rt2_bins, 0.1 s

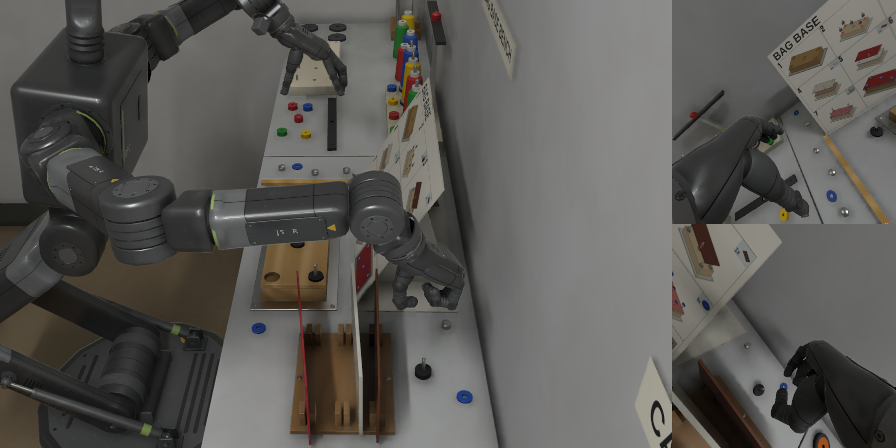R 638 -443 134, -11 -4 -99, 93 35 -12, 9, tips 17 30 106, 18 64 108, 6 44 74, -10 41 66, -22 39 59. L 446 160 194, 0 0 -100, -100 0 0, 96, tips 15 12 123, 21 -106 124, 4 -106 125, -13 -107 122, -28 -104 102. Base. Camera 553 -1246 862, -4 81 -58, 100 3 -2

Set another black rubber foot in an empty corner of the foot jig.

0 130 126 111 128 129 137 230 128 128 128 128 128 128 128 128 128 128 128 128 128 128 128 128 128 128 128 128 128 0 128 128 128 128 128 128 128 128 128 128 128 128 128 128 128 128 128 128
